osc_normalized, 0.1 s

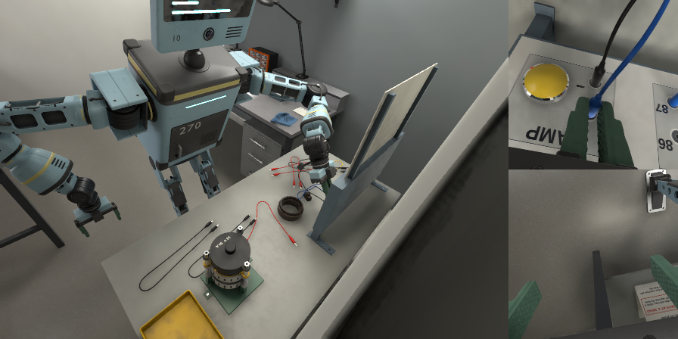R 28 -447 716, -1 2 -100, 0 100 2, 110. L 606 244 910, 60 0 -80, -1 100 -1, 10. Base. Camera 809 -444 1563, -50 56 -66, 69 72 9

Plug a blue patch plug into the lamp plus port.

[0.000, 0.000, 0.000, 0.000, 0.000, 0.000, -1.00, 0.004, 0.001, 0.001, 0.000, 0.000, 0.000, 0.99, 0.000, 0.000, 0.000]
